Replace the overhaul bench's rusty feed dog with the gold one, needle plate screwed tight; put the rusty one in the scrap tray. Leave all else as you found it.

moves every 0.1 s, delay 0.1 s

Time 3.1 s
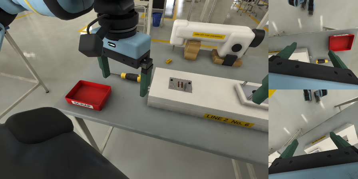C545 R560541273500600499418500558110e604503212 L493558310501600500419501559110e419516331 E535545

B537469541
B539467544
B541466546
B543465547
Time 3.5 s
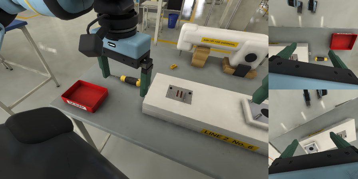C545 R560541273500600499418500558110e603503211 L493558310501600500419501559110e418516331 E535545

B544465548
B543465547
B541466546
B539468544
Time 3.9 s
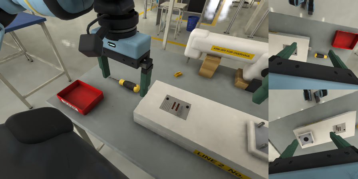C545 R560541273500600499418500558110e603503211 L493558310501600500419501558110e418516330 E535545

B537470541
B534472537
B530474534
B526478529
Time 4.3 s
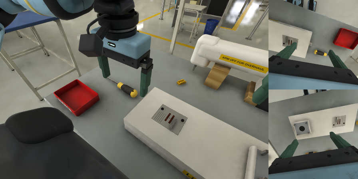C545 R560541273500600499418500558110e604503212 L493558310501600500419501558110e418516330 E535545

B521482524
B516486519
B511490513
B506495507
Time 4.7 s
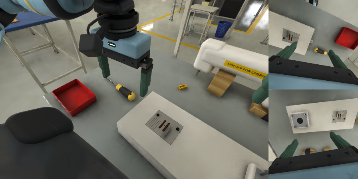C546 R560541273500600499418500558110e605503213 L493558310501600500419501558110e419516330 E535545

hold
hold
hold
hold
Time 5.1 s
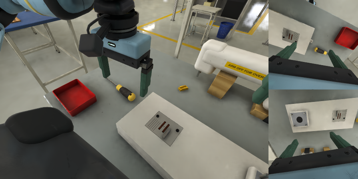C545 R560541273500600499418500558110e606503214 L493558310501600500419501559110e419516330 E535545

hold
R500498500e502504503 L500498500e501503502
R499492500e505510509 L499492500e504506505
R499484500e505510513 L500485500e506504506
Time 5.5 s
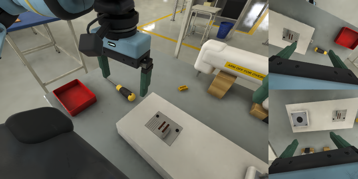C545 R560541274500600499418500558110e606504215 L493558310501600500419501559110e419517331 E535545

R500478500e503505513 L501478500501500500500e507499505
R500473499501500499500e500499511 L500472499e507494504
R500474499e498494508 L500474499e505491502
R500478499e498492506 L500479500e503490500
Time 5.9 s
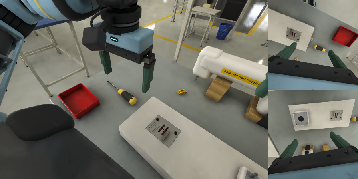C545 R561539275501600501418500558110e609515222 L494556312501600501419500558110e424525335 E535545

R500481500e498491505 L500481500500500500500e502489500
R500480500e497488503 L500479500e501487499
R500480500e496488503 L500480500e502486499
R500481500e496487501 L500481499e502488498
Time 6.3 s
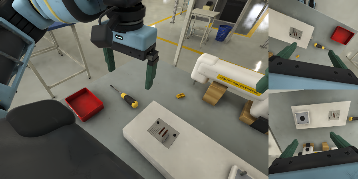C545 R563540278501600500418500558110e610521227 L496557315501600501419500558110e427530338 E535545

R500484500e496486499 L500484500e502491498
R500487500e497485496 L500487501e501492497
R501492501499501501500e497487495 L501492501499500500500e501495497
R501501502 L500500501499500501500e504503499
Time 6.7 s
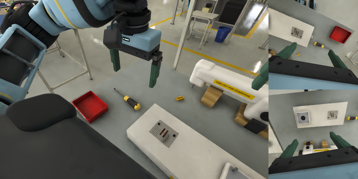C545 R567543283501600500418500558110e611525231 L500560319502600501419501558110e431536341 E535545

Le503506501
hold
R500496499 L500497499
hold
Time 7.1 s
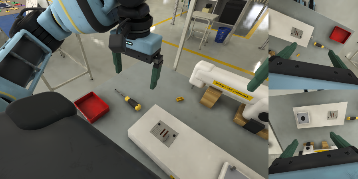C545 R567546284500600499419500558110e612526231 L500562320500600500419500558110e433538342 E535545

E497500
E478500
E449499
E419498
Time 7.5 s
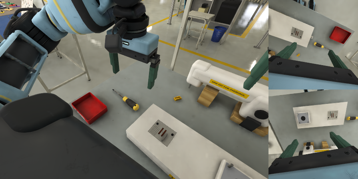C545 R565545287500600499416500554110e612525236 L496562320501600500416500555110e428538339 E532545

E403497
R500500500 E408498
E435498
hold
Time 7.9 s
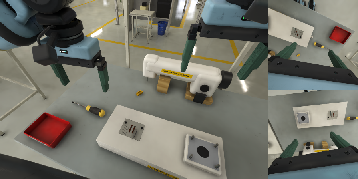C545 R539546308500600499402500519110e601526278 L462562312500600500402500519110e392538304 E510545

hold
hold
hold
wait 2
L495510507500489500480e492497494
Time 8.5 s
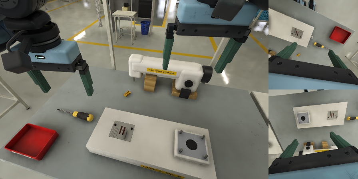C545 R532546311500600499401500511110e597526286 L456562309500600500401500511110e387538295 E506545

L489521515500477500460e484493487
L483532522500467500464e483495485
L480539526500461500476e484505487
L480547526500460500500e486516490
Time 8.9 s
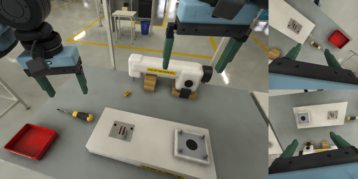C545 R532545310500600499401500511110e597526286 L452570315500600500402500481073e382536291 E506545

L481550524500463500500e490520493
L482551523501465500500e492520494
L484553521501467501500e496521497
L485552520500469501500e499520499
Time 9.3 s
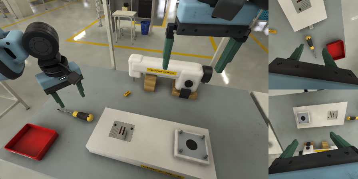C545 R532546310500600499401500511110e597526286 L444592326501600500429500430063e377544287 E506545

L487550518500472500500e499519499
L489541514501479500500e500516499
L492528509501485500500e501511500
L497513505501492500500
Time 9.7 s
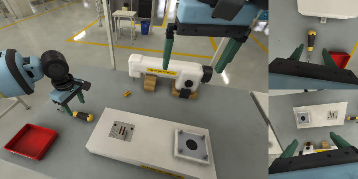C545 R532546310500600499401500511110e597526286 L438613334500600499463499407063e377553287 E506545

hold
hold
hold
L503509500500501500494
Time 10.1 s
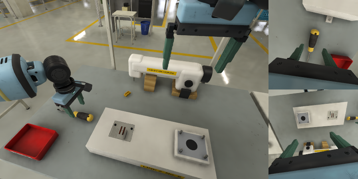C545 R532546310500600499401500511110e597526286 L437617335500600500470500405063e377554287 E506545

L507519500500501500487
L508524500
L508522500500501500497
L505519500
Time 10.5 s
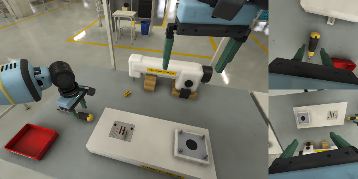C545 R532546310500600499401500511110e597526286 L439624335500600500469500405050e379557289 E506545

L502515500
L501513499
L500511500
L500506500
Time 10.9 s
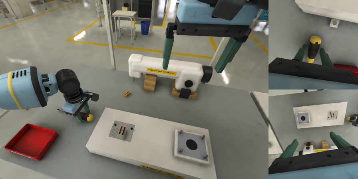C545 R532546310500600499401500511110e597526286 L441631335500600500468500405048e380560289 E506545

hold
hold
L500500500500500500460
L500500500500500500460
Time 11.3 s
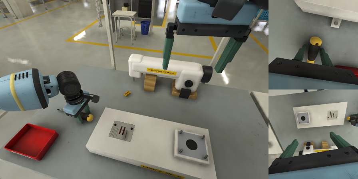C545 R532546310500600499401500511110e597526286 L441632335500600500468500405048e381561289 E506545

L500500500500500500460
L500500500500500500467
hold
hold
L499488497
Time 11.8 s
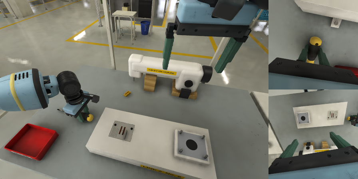C545 R532546310500600499401500511110e597526286 L441632335500600500468500405033e381561289 E506545

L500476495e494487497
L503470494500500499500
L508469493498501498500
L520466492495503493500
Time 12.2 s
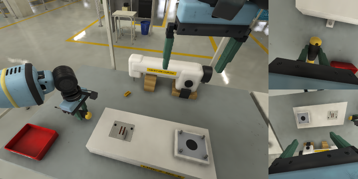C545 R532546311500600499401500511110e597526286 L441624333501600500468500405033e379557289 E506545

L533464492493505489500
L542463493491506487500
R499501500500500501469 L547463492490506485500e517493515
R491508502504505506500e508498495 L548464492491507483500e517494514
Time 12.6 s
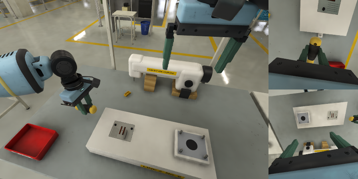C545 R532546311500600499401500511110e597526286 L454609330515598490461496408031e382554292 E506545

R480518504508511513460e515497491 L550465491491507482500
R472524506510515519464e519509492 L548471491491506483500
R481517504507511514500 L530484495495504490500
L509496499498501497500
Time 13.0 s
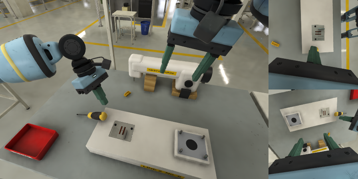C545 R525553312484598510405482524063e602527284 L475594326537589474451495413000e391553298 E506545

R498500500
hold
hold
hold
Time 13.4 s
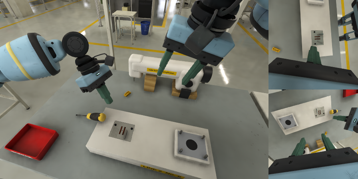C545 R523554313480597513406477527056e603528284 L478593325539588472450494414000e392553299 E506545

L490501501501499501540
L479504501502498501540
L468509502503497502540
L462515503504496502540
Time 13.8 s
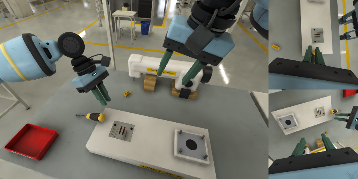C545 R523554313480597513406477527056e603528283 L473593325538588474451495413020e388553297 E506545

L462520503504496502529
L466523502503496502500
L476519501503497502500
L484514501502498501500
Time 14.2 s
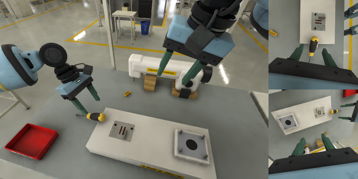C545 R523554313480597513406477527056e603528284 L457602327537591481457499410064e378556288 E506545

L493506501
hold
L500500500
hold
L501502499500500500493
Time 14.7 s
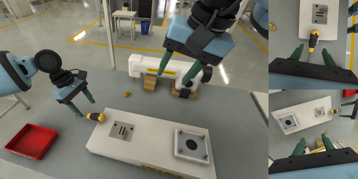C545 R523554313480597513406477527056e603528284 L453605327537591483459500409064e375557285 E506545

L506508498502499500500
L512514496503498499494
L515517495503498499500e502504501
L515518495503498499497e502504502
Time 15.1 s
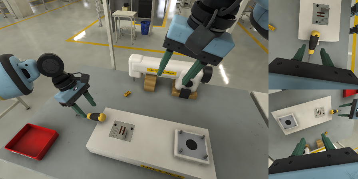C545 R523554313480597513406477527056e603528284 L456608326538592486460502408050e375558285 E506545

L511515497
L507513497
L506510499
L504510499
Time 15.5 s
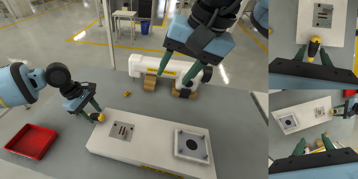C545 R523554312480597513406477527056e603528283 L461615324539592489462505408047e376560286 E506545

L502506499
hold
L500500500501500500500
L500500500501500500460
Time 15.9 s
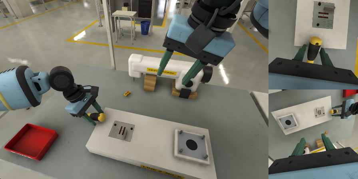C545 R523554312480597513406477527056e603528283 L462618324539592489462505408047e377561286 E506545

L500500500500500500460
L500500500500500500460
L500500500500500500466
hold
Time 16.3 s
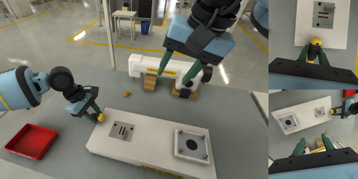C545 R523554312480597513406477527056e603528283 L462618324539592490462506408033e377561286 E506545

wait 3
L500488500
L501476500
L505469500499501499500
L512467499498502497500
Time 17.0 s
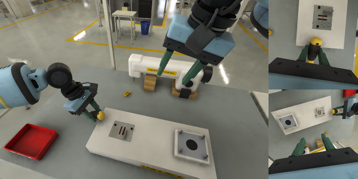C545 R523554312480597513406477527056e603528283 L462613324539592490462506408033e377559286 E506545

L524464499495504495500
R499502501501501501500 L535461498493507492500e522491520
R491508502503505507500 L544463497492508490500e528493523
R482516504506510514500 L547466497492508489500e531497523
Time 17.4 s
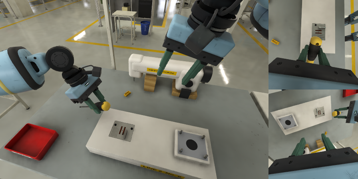C545 R523554313480597514407477527056e603528283 L472597323545587481456503410033e383556292 E506545

R473526507508516521500 L550473496491509488500e535504523
R468528508509518526500 L549478496491509487500e536507520
R473523506507514523500 L540486497493507490500
R481514503504509517500 L527492498495504493500
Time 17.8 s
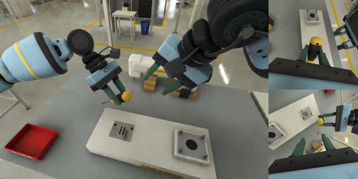C545 R512564315458585530425448541056e608539283 L493585321555575463444500417033e398557302 E506545

R490507501502505509500 L514497498497502496500
hold
R499500500
hold
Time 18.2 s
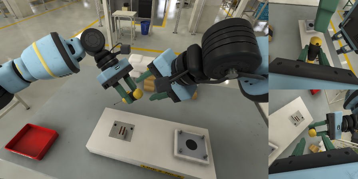C545 R507568316448577538438436545056e609546282 L500583321558569457441499419033e404559304 E506545

hold
hold
R495508502
R489516504500500501500
R487520506
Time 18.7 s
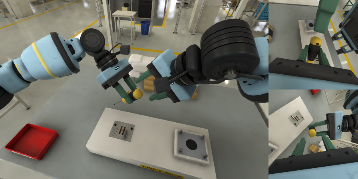C545 R506570317448577538438436545056e608546283 L500583321558569457441499419033e404559304 E506545

R487519507
R487519507
R488518508
R489516508
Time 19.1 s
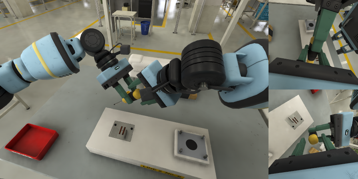C545 R500578320448576538439435545056e604552286 L500583321558569457441499419033e404559304 E506545

R491513507
R495508504
hold
L500499500
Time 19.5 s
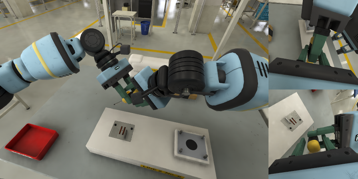C545 R496584322448576538439435545056e600555287 L500583321558569457441499419033e404558304 E506545

R500500499500500500460
R500500500500500500460
R500500500500500500460
R500500500500500500464
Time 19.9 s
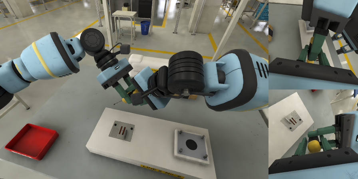C545 R496584322447576538439435545037e600555287 L500583321558569457441499419033e404558304 E506545

hold
hold
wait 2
L499500501500500500527
hold
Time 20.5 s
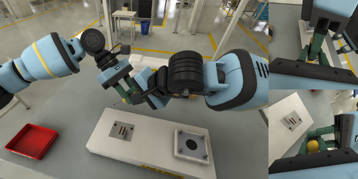C545 R496584323447576538439435545029e600555288 L500583321558569457441499419033e404559304 E506545

hold
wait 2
R500499500
L497496502
L491489506
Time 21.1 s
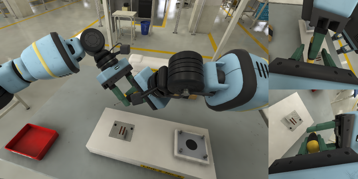C545 R496584322448576538439435545029e600555288 L500583321558569457441499419060e404559304 E506545

L485482511
L481478514
R500494498496503499500 L482478513
R500484496490508496500 L485483510
